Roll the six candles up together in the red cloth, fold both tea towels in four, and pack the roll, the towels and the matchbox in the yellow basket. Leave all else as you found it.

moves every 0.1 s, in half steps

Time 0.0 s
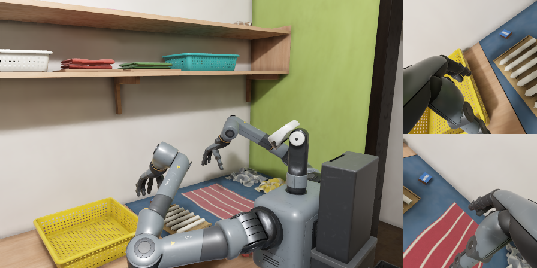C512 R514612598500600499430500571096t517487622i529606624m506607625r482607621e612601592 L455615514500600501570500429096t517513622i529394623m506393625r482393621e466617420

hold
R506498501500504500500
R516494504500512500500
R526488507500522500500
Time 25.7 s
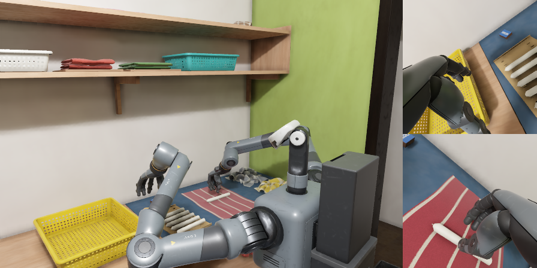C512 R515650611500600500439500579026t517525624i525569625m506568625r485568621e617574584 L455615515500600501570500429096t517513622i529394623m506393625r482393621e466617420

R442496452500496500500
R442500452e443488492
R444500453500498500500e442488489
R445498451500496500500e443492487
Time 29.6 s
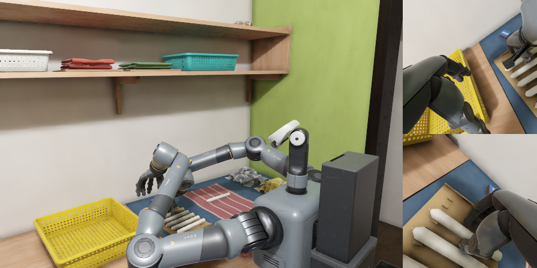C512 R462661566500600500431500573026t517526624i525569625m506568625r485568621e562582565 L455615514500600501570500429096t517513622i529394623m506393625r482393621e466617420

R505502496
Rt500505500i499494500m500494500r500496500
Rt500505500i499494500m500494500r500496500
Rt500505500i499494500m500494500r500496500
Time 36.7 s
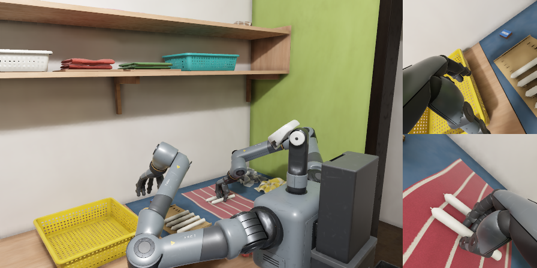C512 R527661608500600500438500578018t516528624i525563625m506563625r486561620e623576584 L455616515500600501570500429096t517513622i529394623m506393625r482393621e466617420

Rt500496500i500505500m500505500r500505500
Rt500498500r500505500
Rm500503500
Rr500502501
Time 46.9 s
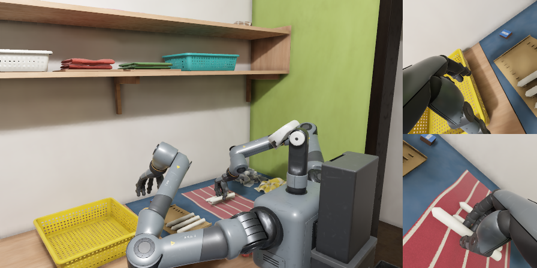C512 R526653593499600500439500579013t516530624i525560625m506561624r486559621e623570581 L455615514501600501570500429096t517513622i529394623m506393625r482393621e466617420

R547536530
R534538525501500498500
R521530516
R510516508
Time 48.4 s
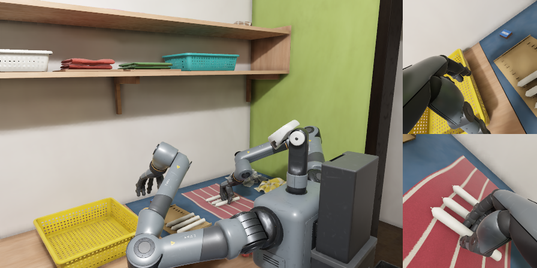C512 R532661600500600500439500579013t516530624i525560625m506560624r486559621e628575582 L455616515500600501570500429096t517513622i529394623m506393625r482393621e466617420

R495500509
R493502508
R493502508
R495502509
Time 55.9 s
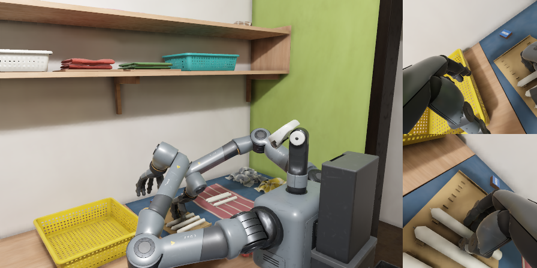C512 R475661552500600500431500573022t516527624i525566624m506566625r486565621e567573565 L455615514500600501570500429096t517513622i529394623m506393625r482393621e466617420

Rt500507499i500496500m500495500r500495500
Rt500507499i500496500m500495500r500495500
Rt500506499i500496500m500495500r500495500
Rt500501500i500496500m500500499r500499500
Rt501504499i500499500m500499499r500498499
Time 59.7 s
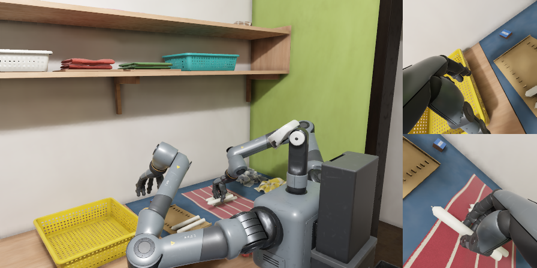C512 R524651585499600500438499579013t517532623i525562625m506562625r486560621e621568580 L455616515501600501570500429096t517513622i529394623m506393625r482393621e466617420

R557524541498502499500e557520500
R550538537e543520501
R537538527501502498500t501511497i500494498m500495498e531526506
R524530518e520528509
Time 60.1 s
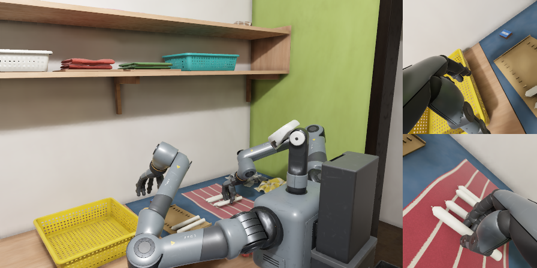C512 R535658593499600500439500579013t517532623i525562625m506561625r486560621e632573580 L455616515501600501570500429096t517513622i529394623m506393625r482393621e466617420

R511516508
hold
R500500500
hold
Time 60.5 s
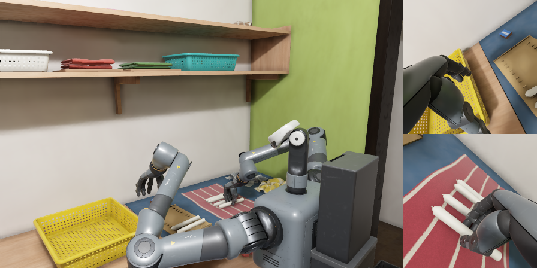C512 R537660594500600500439500580013t517532624i525562625m506561625r486560621e633576581 L455616514501600501570500429096t517513622i529394623m506393625r482393621e466617420

hold
R499502502
R497504501
R495504504
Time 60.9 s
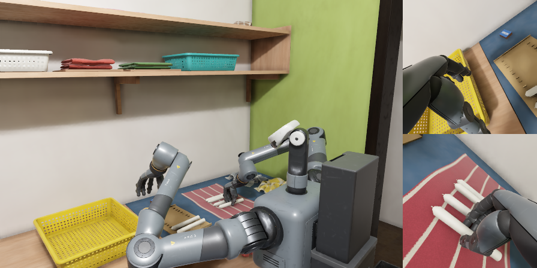C512 R536661594500600500439500580013t517532624i525562625m506561625r486560621e633576581 L455615515500600501570500429096t517513622i529394623m506393625r482393621e466617420

R494502506
R493502508
R493500508
R493500508
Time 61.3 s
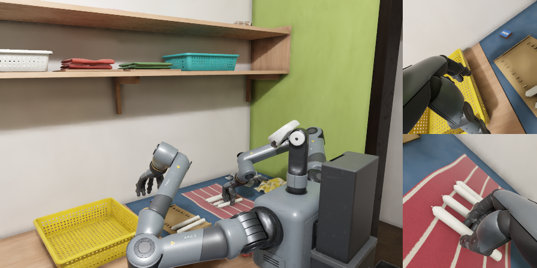C512 R535661596500600500439500580013t517532624i525562625m506561625r486560621e631576582 L455616515500600501570500429096t517513622i529394623m506393625r482393621e466617420

R493500508
R495500509
R494500511
R492500510
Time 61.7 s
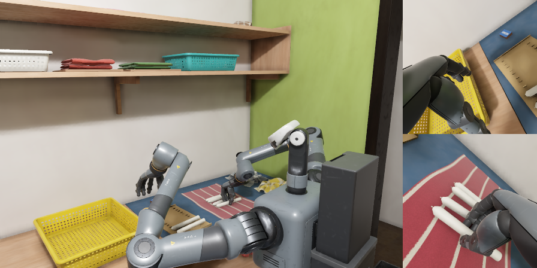C512 R533661598500600500439500580013t517532624i525562625m506561625r486560621e630576582 L455615514500600501570500429096t517513622i529394623m506393625r482393621e466617420

R493500508
R493502508
R493504508
R495504504
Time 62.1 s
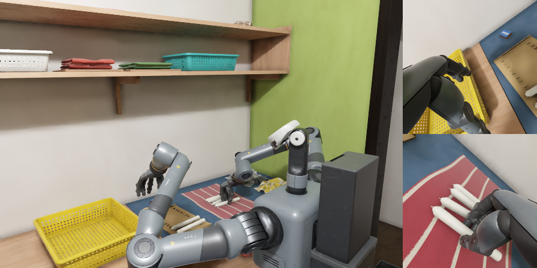C512 R532662599500600500439500580013t517532624i525562625m506561625r486560621e628576582 L455616514500600501570500429096t517513622i529394623m506393625r482393621e466617420

R498504504
hold
hold
Rt500510497
hold
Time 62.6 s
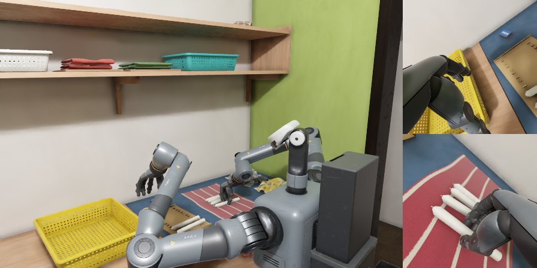C512 R532662600500600500439500580013t517532624i525562625m506561625r486560621e628576583 L455616515500600501570500429096t517513622i529394623m506393625r482393621e466617420

Rt500508498i500495499m500497499
Rt500503500i500499500m500499500r500499500
Rt500499500i500501500m500501500r500501500
Ri500502500m500502500r500502500
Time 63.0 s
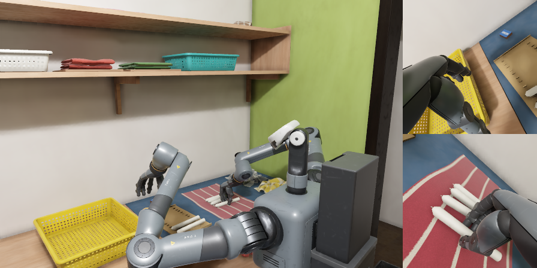C512 R532662600500600500439500580016t517530624i525563625m506562625r486561621e628576583 L455615514500600501570500429096t517513622i529394623m506393625r482393621e466617420

Rt500499500i500502500m500502500r500503500
Rt500498500i500503500m500503500r500503500
Rt500495500i500504500m500506500r499506500
Rt500496500m500505500
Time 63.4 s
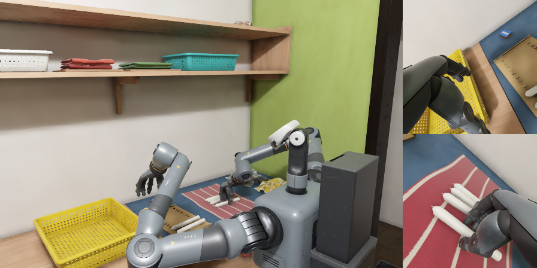C512 R532662600500600500439500580023t516527624i525567625m506567625r486566621e628576583 L455616515500600501570500429096t517513622i529394623m506393625r482393621e466617420

Rt500498500m500502500
hold
hold
hold
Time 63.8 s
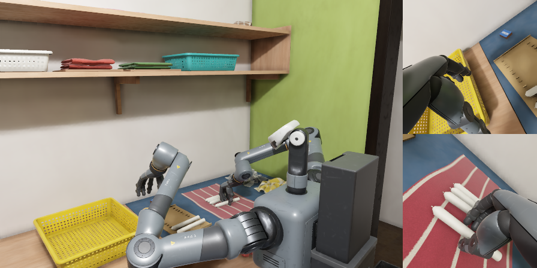C512 R532662600500600500439500580025t516526624i525568625m506567625r486568621e628576583 L455616515500600501570500429096t517513622i529394623m506393625r482393621e466617420

hold
hold
hold
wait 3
R500484500
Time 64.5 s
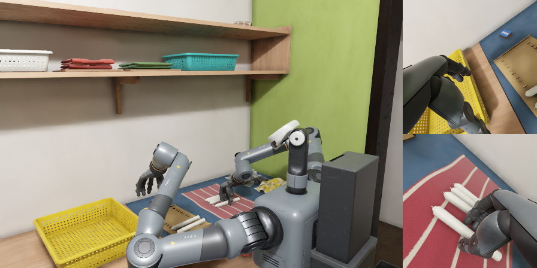C512 R532662600500600500439500580025t516526624i525568625m506567625r486568621e628576583 L455616515500600501570500429096t517513622i529394623m506393625r482393621e466617420

R501466498
R497448494
R489442487
R474456472500498500500
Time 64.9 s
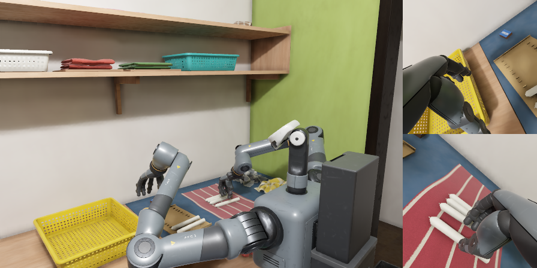C512 R530651598499600500439500580025t516526624i525568625m506567625r486568621e631574581 L455615515500600501570500429096t517513622i529394623m506393625r482393621e466617420

R458478456500496500500e458476497
R451494448e442474498
R449500447500496500500e440478497
R450500445
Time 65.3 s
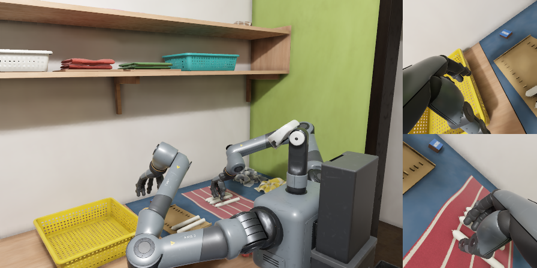C512 R521650588500600500437500578025t516526624i525568625m506567625r486568621e620569581 L455616514500600500570500429096t517513622i529394623m506393625r482393621e466617420

R452500446500498500500
R452500446500496500500
R452500446
R450498445
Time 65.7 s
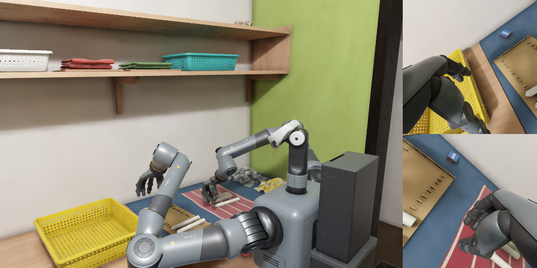C512 R510650576500600500436500577025t516526624i525568625m506567625r486568621e606567579 L455616515500600500570500429096t517513622i529394623m506393625r482393621e466617420

R449498447500496500500
R451500448e441490479
R452500446499496502500
R452498446
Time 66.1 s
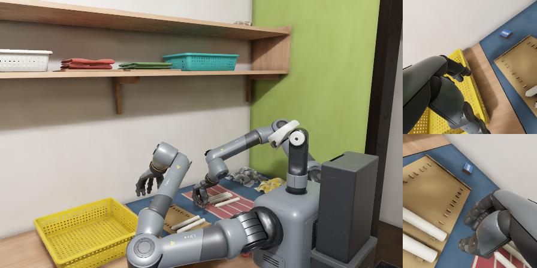C512 R498649563500600500434500575025t516526624i525568625m506567625r486568621e593565575 L455616514500600500570500429096t517513622i529394623m506393625r482393621e466617420

R452500446500496500500
R452500446
R451502448
R453510449501496503500
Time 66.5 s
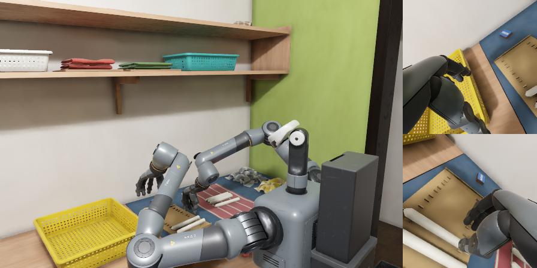C512 R487650551500600500432500574025t516526624i525568625m506567625r486568621e580566569 L455616514500600500570500429096t517513622i529394623m506393625r482393621e466617420

R459522455
R471528470
R485530485
R496518495
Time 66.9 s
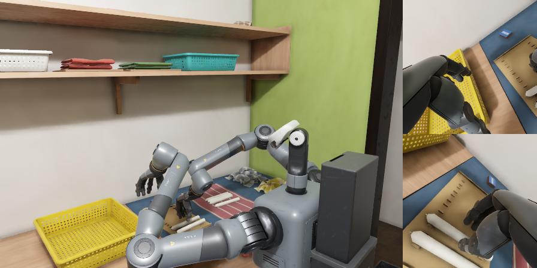C512 R482655546500600500431500573025t516526624i525568625m506567625r486568621e571569565 L455616514500600501570500429096t517513622i529394623m506393625r482393621e466617420

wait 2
R500500500
hold
R500502500
R500504500e497496496
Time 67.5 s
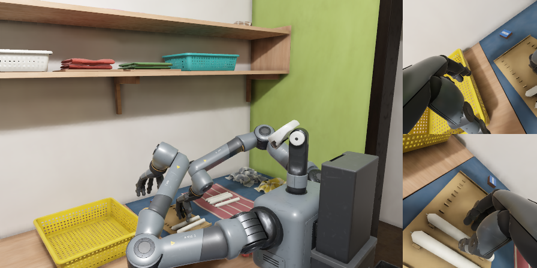C512 R482656545500600500431499573025t516526624i525568625m506567625r486568621e571570565 L455616515501600501570500429096t517513622i529394623m506393625r482393621e466617420

R500508500e497498496
R500508500498500499500e496502498
R499510502
R499510502
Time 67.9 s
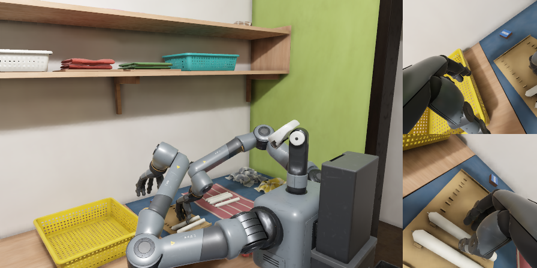C512 R481658546500600500431500573025t516526624i525568625m506567625r486568621e570570565 L455616514501600501570500429096t517513622i529394623m506393625r482393621e466617420

R502510501
R500510500
R500512500
R500510500
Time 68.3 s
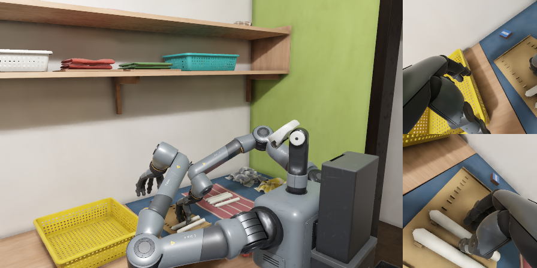C512 R481660546500600500431500573025t516526624i525568625m506567625r486568621e569571565 L455616514500600501570500429096t517513622i529394623m506393625r482393621e466617420

R501508498
R501506498
hold
hold
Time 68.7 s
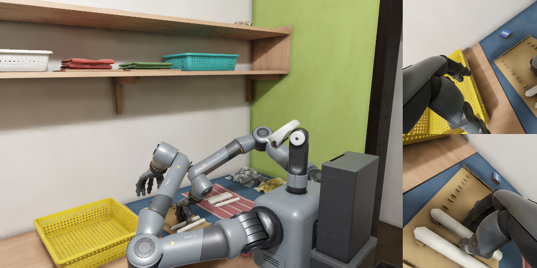C512 R481661545500600499431500573025t516526624i525568625m506567625r486568621e569571565 L455615514500600501570500429096t517513622i529394623m506393625r482393621e466617420

Rt501500500
R500500500
hold
Rt501499500
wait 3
R503502499502500501500t500503500i500496500m500496500r500496500
Rt500505500i499494500m500494500r501494500
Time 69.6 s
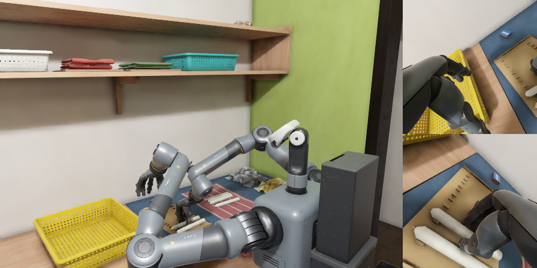C512 R482661545500600500431500573022t517527624i525566625m506565625r486566621e569571565 L455615514500600501570500429096t517513622i529394623m506393625r482393621e466617420

R503502499i499494500m500494500
Rt499505500i499494500m500494500r501494500
Rt500505500i499494500m500497500r501494500
Rt500501499i500498499m500498499r501494500
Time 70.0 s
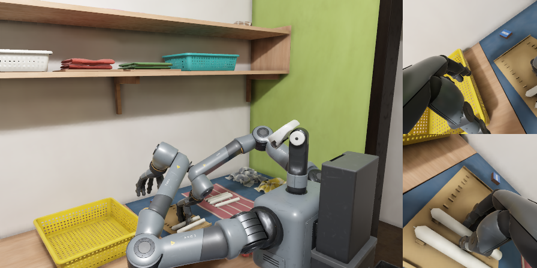C512 R482661545500600500431500573015t517529624i525560626m506561626r486559622e569571564 L455616514500600501570500429096t517513622i529394623m506393625r482393621e466617420

Rt500506498i500497498m500498498r500498499
Rt501510497i500495498m500497498r500497499
Rt501513497i500494498m500497499
Rr500498499
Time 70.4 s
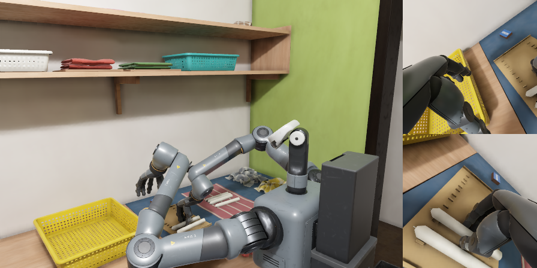C512 R482661545500600500431500572014t517530624i525560625m506560625r486559622e569571564 L455616514500600501570500429096t517513622i529394623m506393625r482393621e466617420

Rr500497499
Rt501511497
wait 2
R500498500
R500490500
R500480500
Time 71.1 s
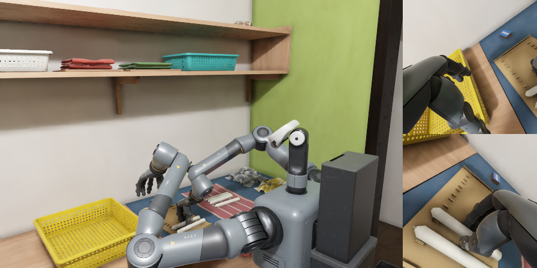C512 R482661545500600500431500573013t517530624i525560625m506560625r486559622e569571564 L455616515501600501570500429096t517513622i529394623m506393625r482393621e466617420

R502474501
R502474501
R500474500
R500478500
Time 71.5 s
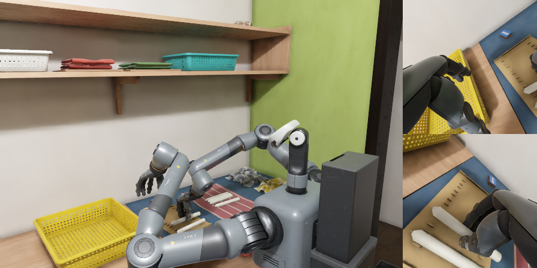C512 R482655545500600500431500573013t517530624i525560625m506560625r486558621e571569565 L455615515500600501570500429096t517513622i529394623m506393625r482393621e466617420

R500484500
R500492500
hold
hold
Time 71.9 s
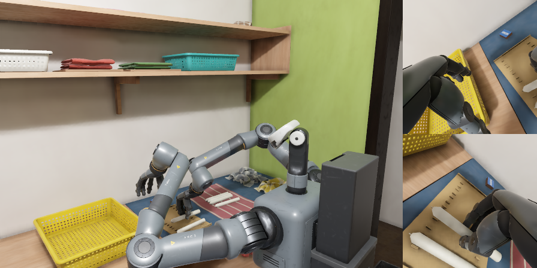C512 R482653545500600500431500573013t517530624i525560625m506560625r486558621e572568565 L455616515500600501570500429096t517513622i529394623m506393625r482393621e466617420

R513496509
R528492520
R543488533500502500500
R557488542
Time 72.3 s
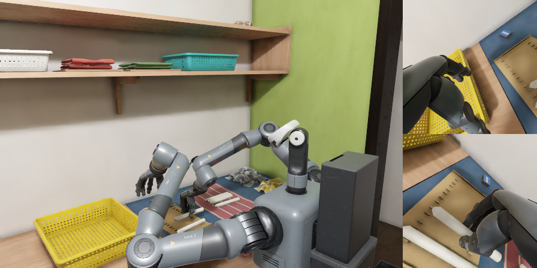C512 R487652549500600500432500573013t517530624i525560625m506560625r486558621e577566568 L455616514501600501570500429096t517513622i529394623m506393625r482393621e466617420

R561490547500504500500
R561494547
R559498546499504497500e562492520
R559500546499504497500e563494519
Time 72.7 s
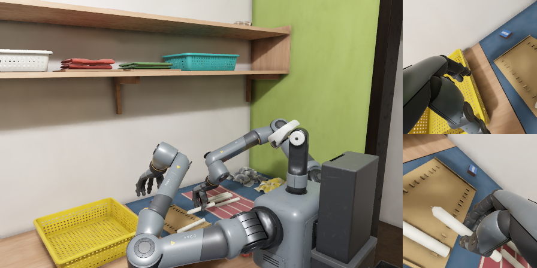C512 R499650559499600500433499574013t517530624i525560625m506560625r486558621e592564574 L455616515501600501570500429096t517513622i529394623m506393625r482393621e466617420

R561500547501504498500e565498520
R561502547500504500500e568502517
R561502547500504500500
R561502547
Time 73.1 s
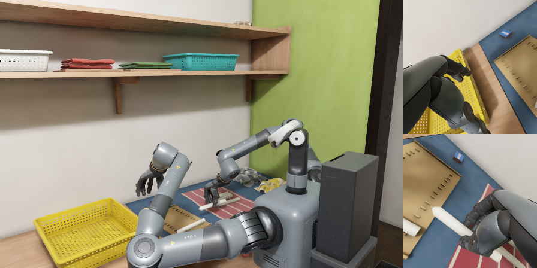C512 R514651570499600500436500577013t517530624i525560625m506560625r486558621e607565578 L455616515501600501570500429096t517513622i529394623m506393625r482393621e466617420

R561502547501504498500
R561502547501504498500
R561504547500504500500
R559508546500504500500
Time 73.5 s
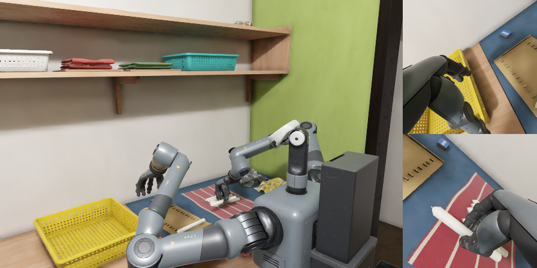C512 R527651581499600500438499578013t517530624i525560625m506560625r486558621e624569580 L455616515501600501570500429096t517513622i529394623m506393625r482393621e466617420

R555522542e557522500
R547536535501502498500e544520499
R533538527e527518501
R521532516e512514502
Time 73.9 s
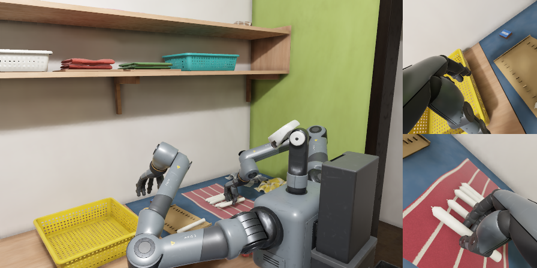C512 R537658588500600500439500579013t517530624i525560625m506560625r486558621e634574580 L455616515501600501570500429096t517513622i529394623m506393625r482393621e466617420

R510518508e504506502
Re502500501
hold
Rr500497498
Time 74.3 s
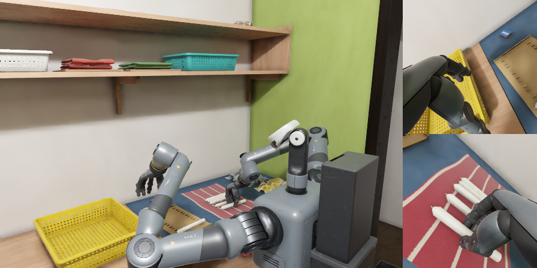C512 R539660589500600501439500579013t517530624i525560625m506560625r486558621e635575580 L455615514500600501570500429096t517513622i529394623m506393625r482393621e466617420

hold
R499502502
Rt500511497r500499499
R498504504
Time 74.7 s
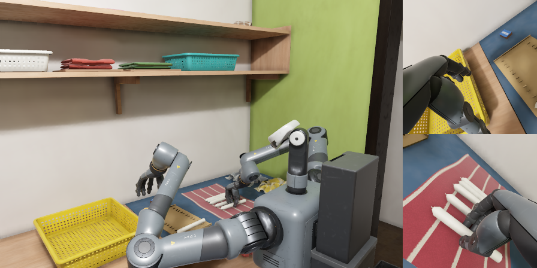C512 R539660590500600501439500579013t517530624i525560625m506560625r486558620e634575580 L455616515500600501570500429096t517513622i529394623m506393625r482393621e466617420

R494506506
R494504506
R494500506
R493500508
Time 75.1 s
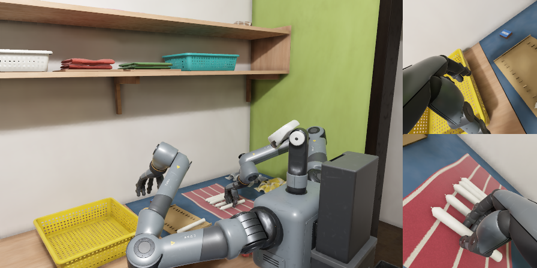C512 R537661591500600501439500579013t517530624i525560625m506560625r486559620e633575581 L455616515500600501570500429096t517513622i529394623m506393625r482393621e466617420

R493500508
R493500508
R495500509
R495500509r500499500
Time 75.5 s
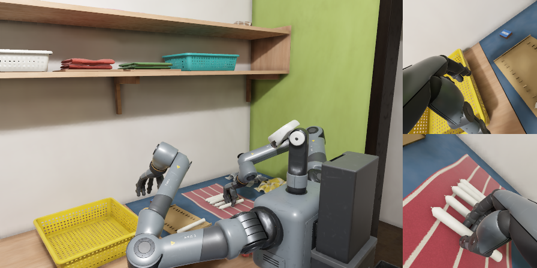C512 R536661593500600501439500579013t517530624i525560625m506560625r486559620e632575581 L455616515500600501570500429096t517513622i529394623m506393625r482393621e466617420

R493498508
R493500508
R493500508
R493500508
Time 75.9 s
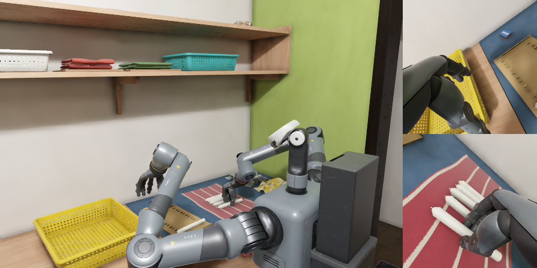C512 R535661594500600501439500579013t517530624i525560625m506560625r486559621e630575581 L455616514500600501570500429096t517513622i529394623m506393625r482393621e466617420

R493500508
R495500509
R495500509
R496500507
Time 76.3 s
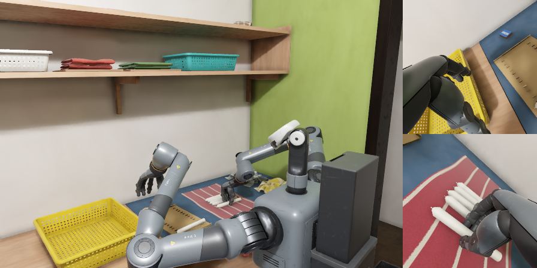C512 R533661596500600501439499579013t517530624i525560625m506560625r486559621e629575582 L455616515500600501570500429096t517513622i529394623m506393625r482393621e466617420

R495500504
hold
hold
hold
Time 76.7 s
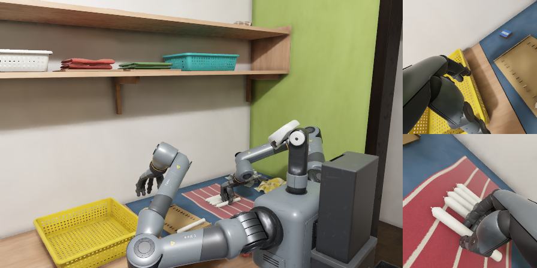C512 R533661597500600501439500579013t517530624i525560625m506560625r486559621e629575582 L455616515500600501570500429096t517513622i529394623m506393625r482393621e466617420

R502490501497500501500
R502480501
R498470504
R495466509
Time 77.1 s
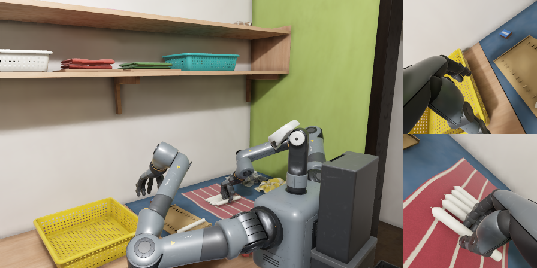C512 R533657597500600499439500579013t517530624i525560625m506560625r486559621e630575581 L455615515500600501570500429096t517513622i529394623m506393625r482393621e466617420

R487474520
R479488530
R475498537e472494505
R475500537
